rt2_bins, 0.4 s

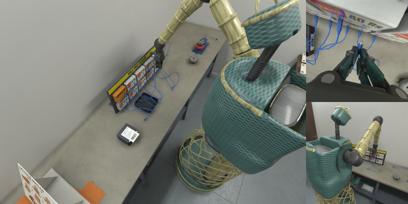R 748 -127 981, 4 0 -100, 19 -98 1, 10. Base. Camera 13 668 1912, 43 -41 -81, -72 -69 -4

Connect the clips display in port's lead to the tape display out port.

0 133 129 122 128 128 128 255 128 128 128
